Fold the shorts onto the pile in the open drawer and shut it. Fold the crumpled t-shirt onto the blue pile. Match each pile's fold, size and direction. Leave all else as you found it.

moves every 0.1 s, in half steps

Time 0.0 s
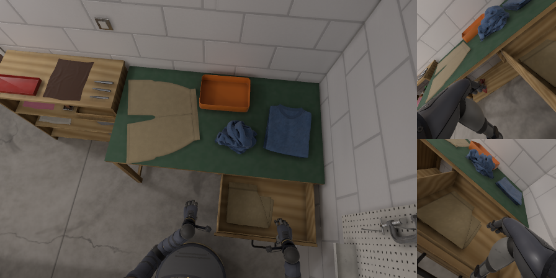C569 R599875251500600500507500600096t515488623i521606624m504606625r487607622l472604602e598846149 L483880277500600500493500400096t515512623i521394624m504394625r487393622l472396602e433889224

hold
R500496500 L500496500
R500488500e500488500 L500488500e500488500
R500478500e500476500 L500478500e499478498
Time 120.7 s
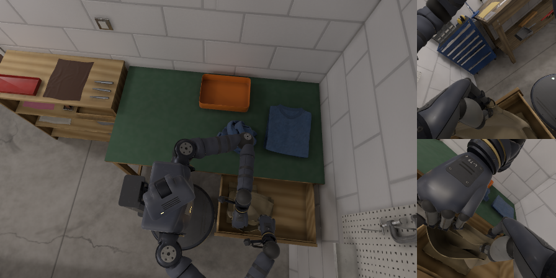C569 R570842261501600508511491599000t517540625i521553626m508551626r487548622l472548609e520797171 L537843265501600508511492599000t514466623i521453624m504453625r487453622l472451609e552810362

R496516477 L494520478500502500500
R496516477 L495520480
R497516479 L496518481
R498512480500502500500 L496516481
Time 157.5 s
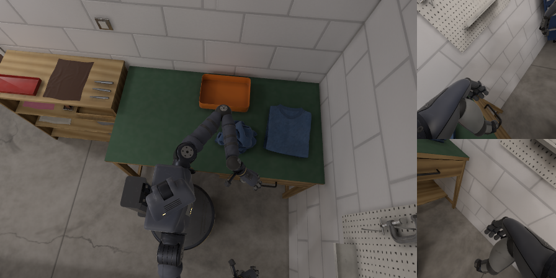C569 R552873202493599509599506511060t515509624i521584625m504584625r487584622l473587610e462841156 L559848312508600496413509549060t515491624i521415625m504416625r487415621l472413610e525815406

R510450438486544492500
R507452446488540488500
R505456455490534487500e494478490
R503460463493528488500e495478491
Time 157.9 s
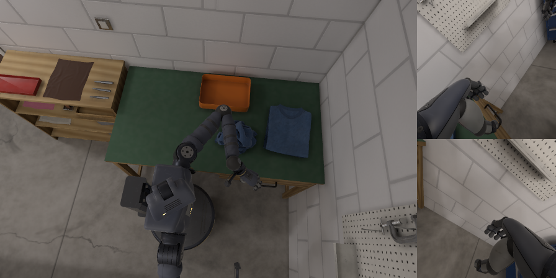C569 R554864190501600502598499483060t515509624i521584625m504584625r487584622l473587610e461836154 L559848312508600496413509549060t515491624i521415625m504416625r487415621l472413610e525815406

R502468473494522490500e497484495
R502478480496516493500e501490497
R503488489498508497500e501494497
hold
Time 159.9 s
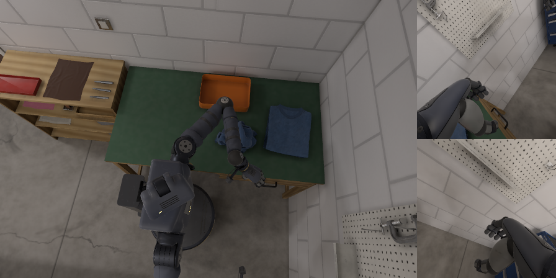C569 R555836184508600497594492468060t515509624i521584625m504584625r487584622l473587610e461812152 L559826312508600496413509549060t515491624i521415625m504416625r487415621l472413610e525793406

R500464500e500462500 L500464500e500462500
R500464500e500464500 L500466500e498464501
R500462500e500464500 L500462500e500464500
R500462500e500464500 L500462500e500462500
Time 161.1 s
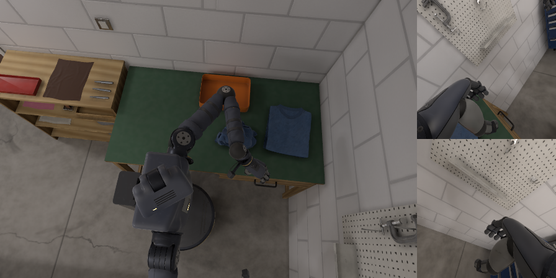C569 R555811184508600497594492468060t515509624i521584625m504584625r487584622l473587610e461787152 L559800312508600496413509549060t515491624i521415625m504416625r487415621l472413610e525768406

R500478500e497468502 L500478500e497470502
R500490500e497482502 L500490500
hold
hold
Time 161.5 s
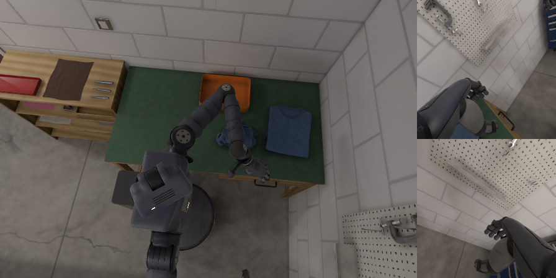C569 R555808184508600497594492468060t515509624i521584625m504584625r487584622l473587610e461783153 L559798312508600496413509549060t515491624i521415625m504416625r487415621l472413610e525764406

L500498500
hold
R501498502
B500500501
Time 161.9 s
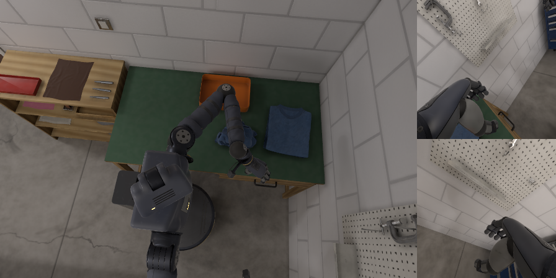C569 R555808184508600497594491468060t515509624i521584625m504584625r487584622l473587610e461783153 L559798312508600496413509549060t515491624i521415625m504416625r487415621l472413610e525764406

B499500506
B498500513
R498498501 B497500521
L498498504 B496500527
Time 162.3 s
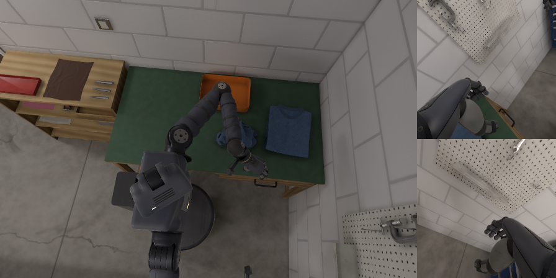C569 R558808188508600498595492471060t515509624i521584625m504584625r487584622l473587610e465783153 L558798315508600496411509545060t515491624i521415625m504416625r487415621l472413610e520764408

R499498503 B495500534
L499500503 B495500539
B494500545
R501500502 B493500550
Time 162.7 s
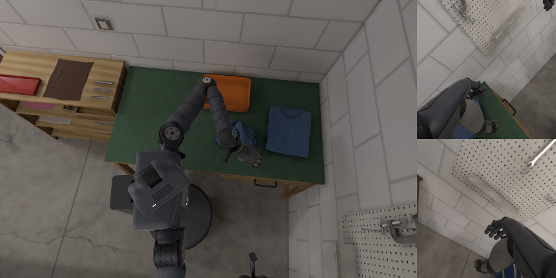C569 R567807202508600499598492482060t515509624i521584625m504584625r487584622l473587610e479783156 L551798328508600497407509535060t515491624i521415625m504416625r487415621l472413610e502764416

B492500556
B491500560
B491499565
L498498501 B490499569
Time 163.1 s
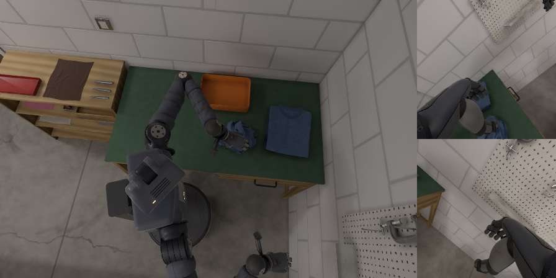C569 R577808225508600500600492501060t515509624i521584625m504584625r487584622l473587610e499783164 L538798346509600498402509517060t515491624i521415625m504416625r487415621l472413610e474764423

B490499572
B489499575
B489499578
R498498501 L497500499 B489499580
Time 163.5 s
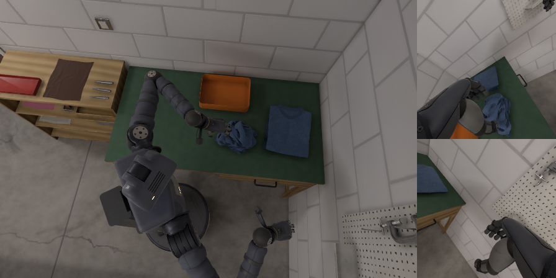C569 R583808260508600502596492527060t515509624i521584625m504584625r487584622l473587610e521783178 L514797367509600501401509491060t515491624i521415625m504416625r487415621l472413610e437764425

B489499581
B488499582
R500500500 B488499583
B488499583
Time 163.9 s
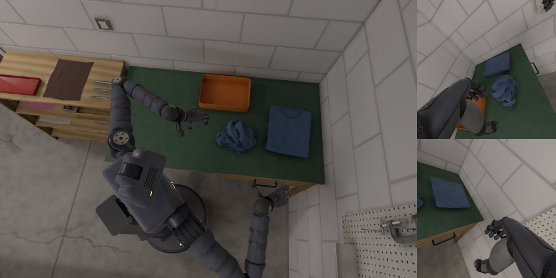C569 R581808294507600504586492550060t515509624i521584625m504584625r487584622l473587610e541783199 L487798381508600503406509466060t515491624i521415625m504416625r487415621l472413610e397764417

B488499583
B489499582
B489499580
B489499577
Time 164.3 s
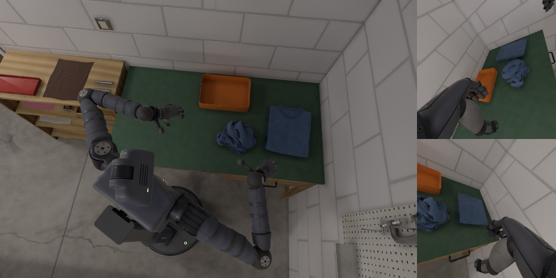C569 R571807323506600506573492568060t515509624i521584625m504584625r487584622l473587610e555783225 L461798386508600505416509446060t515491624i521415625m504416625r487415621l472413610e361764400

B489499574
B490499572
B490499568
B491499564
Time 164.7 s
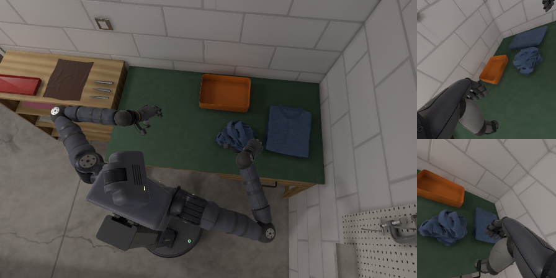C569 R554807351505600507554492584060t515509624i521584625m504584625r487584622l473587610e562783250 L431798385506600506432509427060t515491624i521415625m504416625r487415621l472413610e334764377

R502500499 B492499559
B493499555
B493499550
B493499544
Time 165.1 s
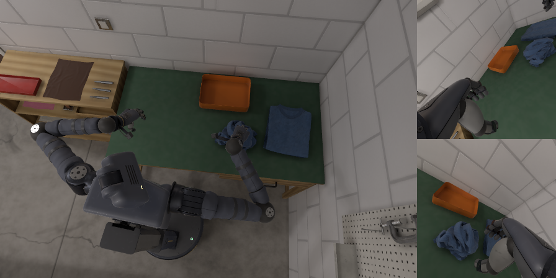C569 R540807366503600508541492591060t515509624i521584625m504584625r487584622l473587610e563783270 L414798382505600507444509418060t515491624i521415625m504416625r487415621l472413610e317764356

B494499538
L502498499 B496499532
R502500499 L503500501 B497499526
B497499519
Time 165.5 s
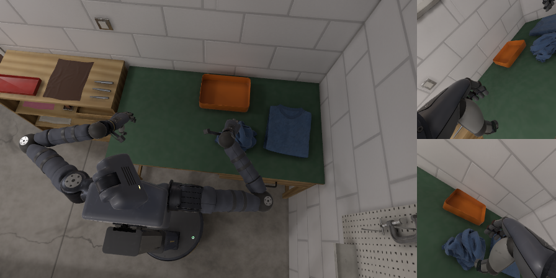C569 R529807375503600508531492595060t515509624i521584625m504584625r487584622l473587610e562783281 L401797377504600508453509412060t515491624i521415625m504416625r487415621l472413610e308764342

B498499513
R501500497 L502498499 B500499507
hold
L501500502
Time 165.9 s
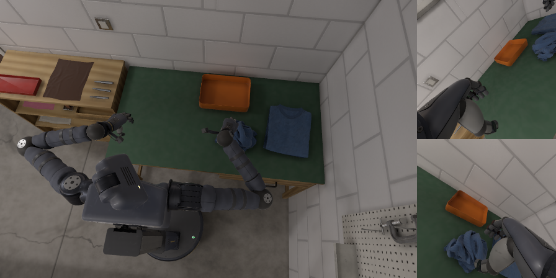C569 R527807377502600508529491595060t515509624i521584625m504584625r487584622l473587610e562783284 L400797376504600508454509411060t515491624i521415625m504416625r487415621l472413610e307764339

hold
hold
hold
R498510504500498500500t500495500i500505500m500505500r500505500l500504499 B500500500
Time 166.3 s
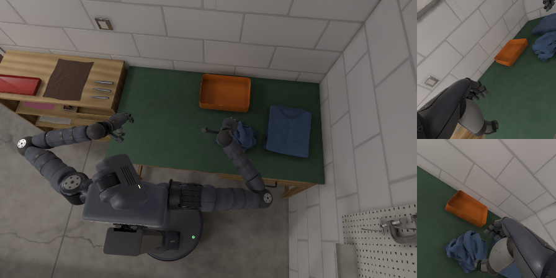C569 R527808377502600508529491595060t515509624i521585625m504584625r487585622l473587610e562783284 L400797376504600508454509411060t515491624i521415625m504416625r487415621l472413610e307764339

R496522512500496500500
R494534520498494501500l500504499
R491542528498492501500m500502500
R489552532497490499500
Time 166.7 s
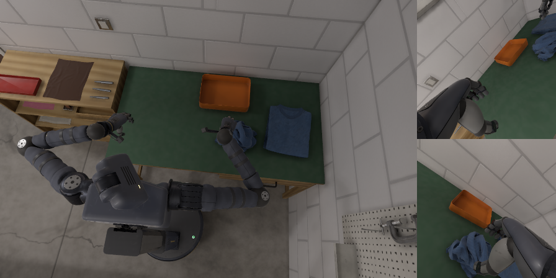C569 R525816382502600507524493597070t515504624i521589625m504589625r487589622l472591608e560788287 L400797377504600508455509411060t515491624i521415625m504416625r487415621l472413610e307764339

R489560532499488498500
R488564531500488500500
R490566530498488501500
R491566528498488501500
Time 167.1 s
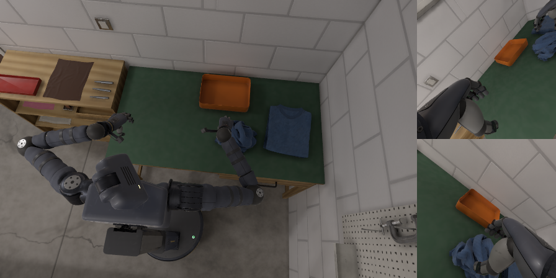C569 R523829388501600505516494599070t515504624i521589625m504589625r487589622l472592608e556796290 L400797377504600508455509411060t515491624i521415625m504416625r487415621l472413610e307764339

R492568526498488501500
R491568524498488501500
R493568523498488501500
R495568522499488498500
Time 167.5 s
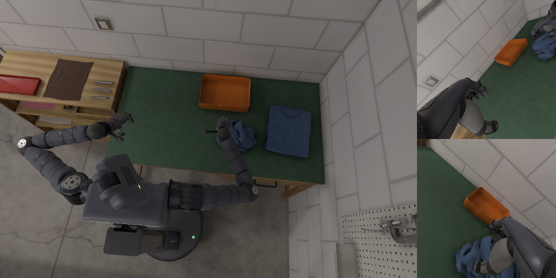C569 R521846394500600503505497600070t515504624i521589625m504589625r487589622l472592608e551802293 L400797377504600508454509411060t515491624i521415625m504416625r487415621l472413610e307764339

R494570520499488498500
R495570519498488501500
R495568519498488501500
R496570516497488499500
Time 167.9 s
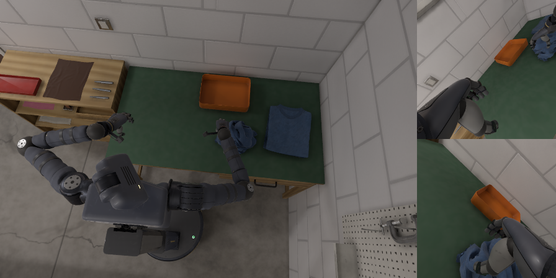C569 R520861398500600501495499600070t515504624i521589625m504589625r487589622l472592608e546807297 L400797377504600508455509411060t515491624i521415625m504416625r487415621l472413610e307764339

R496572512497490499500
R500572507498492501500
R499570503500494500500
R500564500
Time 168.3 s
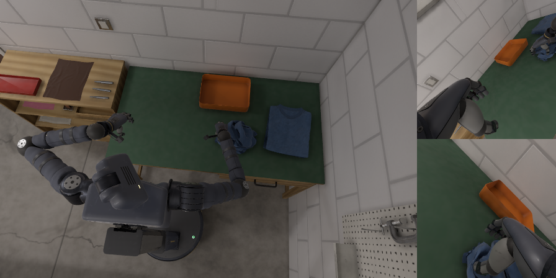C569 R520876400500600500490500599070t515504624i521589625m504589625r487589622l472592608e541811300 L400797377504600508455509411060t515491624i521415625m504416625r487415621l472413610e307764339

R499556498
R500542500500500500500
R500528500
R500514500
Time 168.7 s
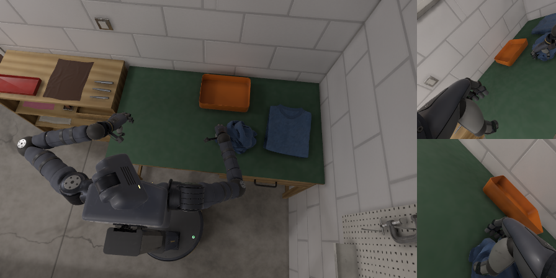C569 R519885400500600500490500599070t515504624i521589625m504589625r487589622l472592608e538814301 L399797377504600508455509411060t515491624i521415625m504416625r487415621l472413610e307764339

hold
Rt499501500
hold
hold
R502504499
hold
Rt500501501
hold
R502506499
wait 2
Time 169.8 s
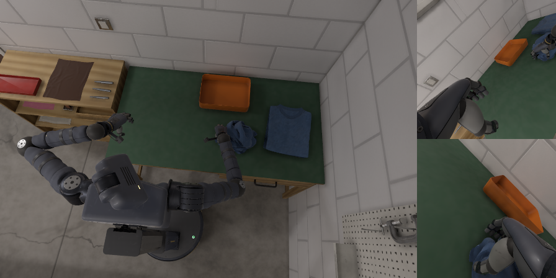C569 R519885400500600500490500599070t515504625i521589625m504589625r487589622l472592608e538814301 L399797376504600508455509411060t515491624i521415625m504416625r487415621l472413610e307764339

Rt499502500i500495500m500496500r500497500l500496501
Rt500503500m500495500r500496500l500495501
R502504499i500495500m500495500l500495501
Rt500503500i500495500m500495500r500496500l500495500
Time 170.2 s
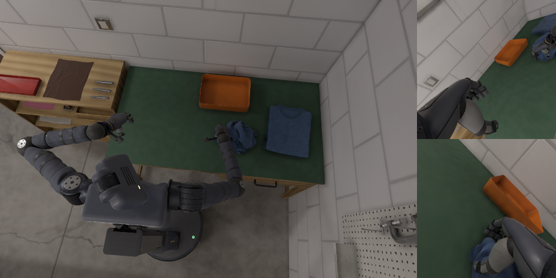C569 R519885400500600500490500599065t515505625i521585625m504585625r487586622l473587609e538814301 L399797376504600508455509411060t515491624i521415625m504416625r487415621l472413610e307764339

Rt500504500i500495500m500495500r500495500
Ri500495500m500495500l500497500
Rt500504500i500495500m500495500r500495500l500496500
Rt500505500i500495500m500495500r500495500l500496500
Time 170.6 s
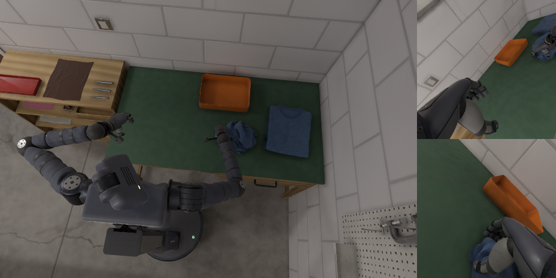C569 R520886400500600500490500599057t515506624i521578625m504578625r487580622l473581610e538814301 L399797376504600508454509411060t515491624i521415625m504416625r487415621l472413610e307764339

Ri500495500m500495500r500495500
Rt500506500i500495500m500495500r500494500l500496500
Rt499501500i500495500m500495500r500494500l500496500
R500506500i500495500m500495500r500494500l500496500
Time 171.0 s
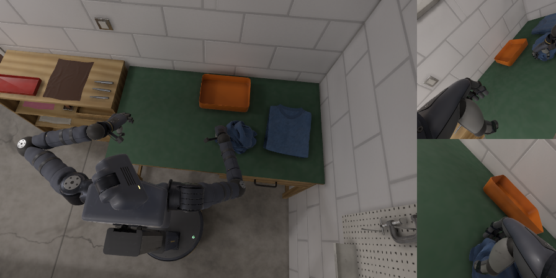C569 R520886400500600500490500599051t515506624i521572625m504572626r487573622l473576609e538814301 L399797376504600508454509411060t515491624i521415625m504416625r487415621l472413610e307764339

Ri500495500m500495500r500494500l500496500
R500504500t500502500i500495500m500494500r500494500l500496500
Ri500495500m500494500r500494499l500496500
Ri500495500m500494500r500494499l500496500
